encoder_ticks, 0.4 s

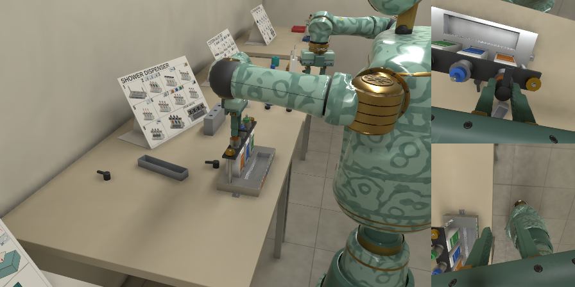R joints 99 77 -86 128 -124 116 72, 355 -335 270, 1 0 -100, -86 -51 -1, 37. L joints 98 10 -102 82 123 -94 113, 483 10 188, 0 0 -100, -24 97 0, 24. Torso joints 381. Base. Camera -77 1041 730, 47 -76 -45, -85 -53 0
3171,2926,1068,3503,634,3373,2863,37,3164,2162,883,2981,3449,976,3337,24,381,0,0,2048

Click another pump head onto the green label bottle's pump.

3172,2927,1068,3504,634,3374,2863,37,3181,2165,887,2989,3466,966,3343,39,381,0,0,2048
